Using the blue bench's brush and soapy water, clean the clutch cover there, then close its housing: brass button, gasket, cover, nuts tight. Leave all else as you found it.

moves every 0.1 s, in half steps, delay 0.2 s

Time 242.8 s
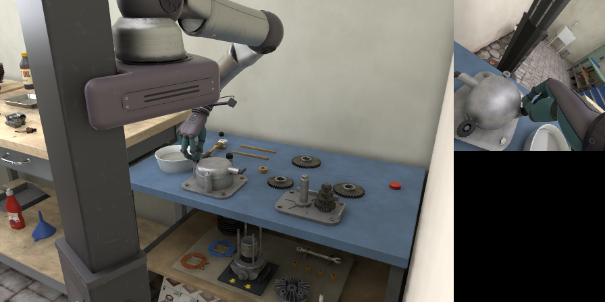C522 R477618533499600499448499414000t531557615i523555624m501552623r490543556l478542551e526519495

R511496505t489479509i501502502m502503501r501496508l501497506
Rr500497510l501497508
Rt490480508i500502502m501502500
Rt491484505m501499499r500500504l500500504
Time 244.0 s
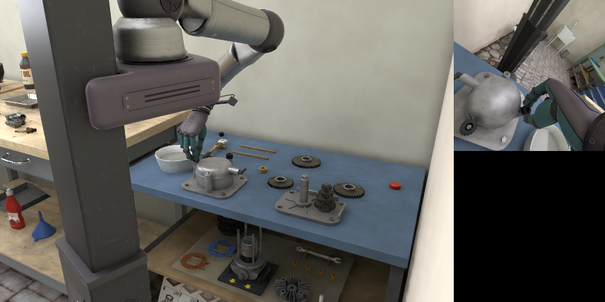C522 R478617533499600499448499415016t507528626i524557625m508560626r490540566l478539559e527519495

R503496499t505503499i500506500m499498496
R501484498503500499500t506496498i501513500m499505496
R502474497504500498500t508495498i500513500m499506496
R501474496t507495498i500508501m499506498
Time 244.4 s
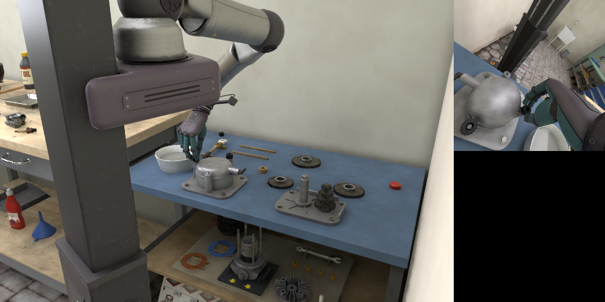C522 R478617533499600499448499415017t507529626i524559625m507561625r490540566l478539559e527519495

Rt504498500i499502501m500505502
Rm500503503
hold
hold
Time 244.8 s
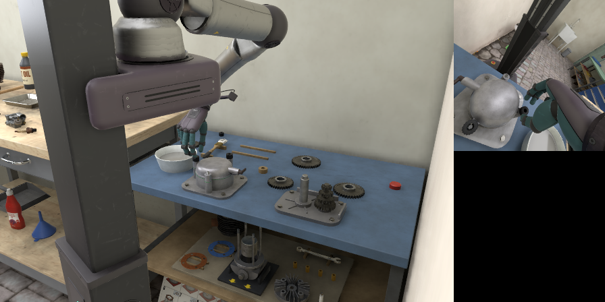C522 R478613533500600500448501415030t515524624i524569626m506568624r490540566l478539559e528516495

hold
Rt500502500i500498500
R501498498t500507499i500496499m500498499r500500499l501500499
R501498498500498500500t500501500i500498500m500499500r500501500l501500500
R501500498500496500500
R498504499500488500500
R498508499500478500500t500499500
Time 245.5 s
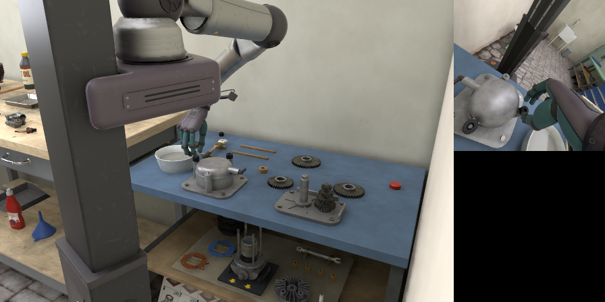C522 R478613533500600500448500414024t515528624i524566625m506568625r490540566l479539559e528516495

R498510499500462500500
R498512499500452500500
R499516502500448500500
R498518503500454500500
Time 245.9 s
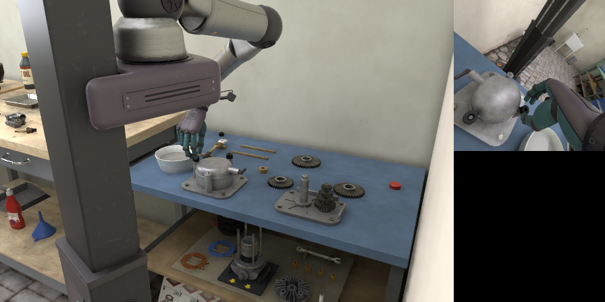C522 R478615534500600500462500408026t515526624i524567626m506568625r490541566l479539559e525516497

R499514502500470500500
hold
hold
Ri500501500
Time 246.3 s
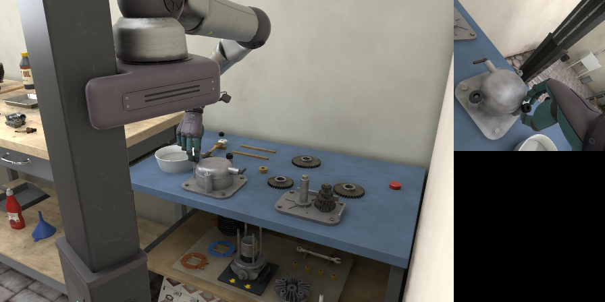C522 R477618534500600500485500401026t515527624i524567626m506568625r490541566l479539559e519517502

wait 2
R501500496t500510500i501495500m500489500
Ri501490500
Rt501510497i500494498m500496498r500500499l500500499
Rt503523490i498490496m500492494r500500497l500500498
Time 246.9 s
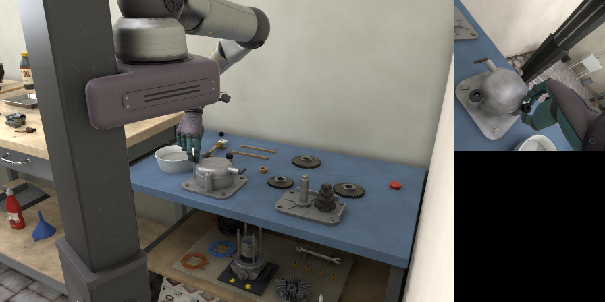C522 R477618534500600500486500401019t515530625i524565626m506563626r490541566l479539559e519517502

R501502498t505537481i497486493m499485490l500500497
Rt505535483m499485492r500500497
R501498496500512500500t505537481i498484493m499483491r500500497l501501497
R499498494500522500500r500500497
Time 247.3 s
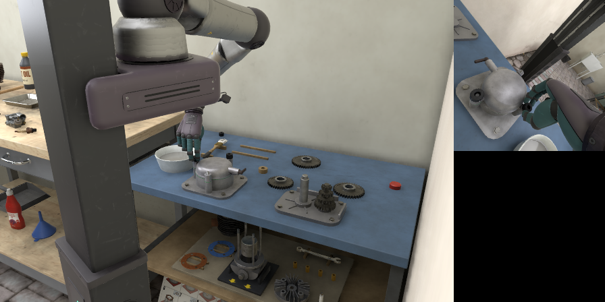C522 R478618534500600500486500401014t515533623i523561624m506562624r490541564l479539558e519517502

R499498494500532500500t506536481m500483492r500500497l501501498
R499498494500536500500r500500497l500500498
R499498494500538500500
R499498494500538500500t508536481i496486494m500482491r500501497l500500498
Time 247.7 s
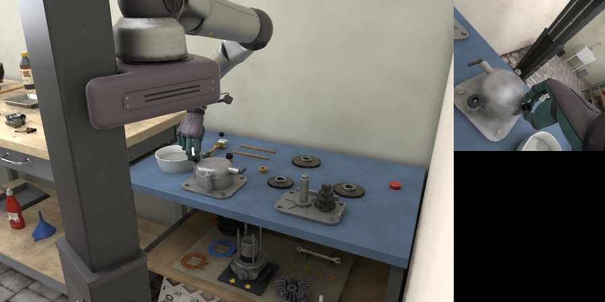C522 R478618535500600500474500404012t513534623i525559624m505562624r490541560l479540554e520518500

R499498494500538500500
R499498494500538500500
R499498494500532500500t511536481m498480490r499501499l500501499
R498498496500524500500
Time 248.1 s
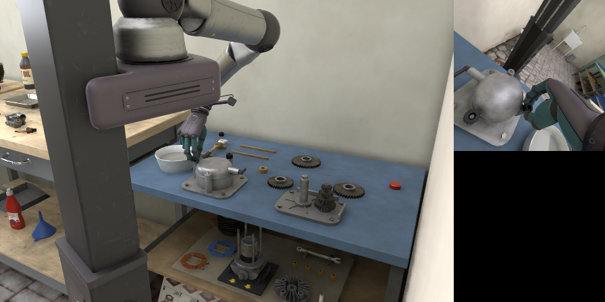C522 R478618534500600500456500410012t511534623i524559624m507564624r490541558l479540552e524519497

R496498495500514500500
Rt514536481i497487495r500501499l500501499
R498498496502504501500
Rt516537481r500501499
